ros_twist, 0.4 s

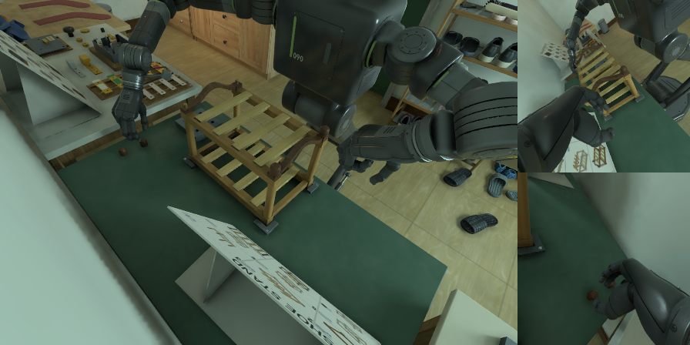R 481 -327 57, -1 0 -100, 86 51 -1, 35, tips 15 22 124, 23 72 125, 6 72 125, -10 40 66, -22 39 59. L 318 306 273, -9 0 -100, 2 100 0, 36, tips 15 -21 124, 24 -72 126, 7 -72 125, -10 -40 66, -21 -39 60. Base. Camera 712 376 635, -51 -42 -75, -69 72 7

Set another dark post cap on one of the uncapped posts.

right_twist: {linear: {x: 0.000, y: -0.001, z: -0.014}, angular: {x: 0.00, y: 0.00, z: 0.00}}
right_gripper: {position: 0.035}
right_thumb: {thumb_x: 0.000, thumb_y: 0.000, thumb_z: 0.000}
right_index: {index_x: 0.000, index_y: 0.000, index_z: 0.000}
right_middle: {middle_x: 0.000, middle_y: 0.000, middle_z: 0.000}
right_ring: {ring_x: 0.000, ring_y: 0.000, ring_z: 0.000}
right_little: {little_x: 0.000, little_y: 0.000, little_z: 0.000}
left_twist: {linear: {x: 0.000, y: 0.000, z: 0.000}, angular: {x: 0.00, y: 0.00, z: 0.00}}
left_gripper: {position: 0.035}
left_thumb: {thumb_x: 0.000, thumb_y: 0.000, thumb_z: 0.000}
left_index: {index_x: 0.000, index_y: 0.000, index_z: 0.000}
left_middle: {middle_x: 0.000, middle_y: 0.000, middle_z: 0.000}
left_ring: {ring_x: 0.000, ring_y: 0.000, ring_z: 0.000}
left_little: {little_x: 0.000, little_y: 0.000, little_z: 0.000}
cmd_vel: {linear: {x: 0.000, y: 0.000}, angular: {z: 0.000}}
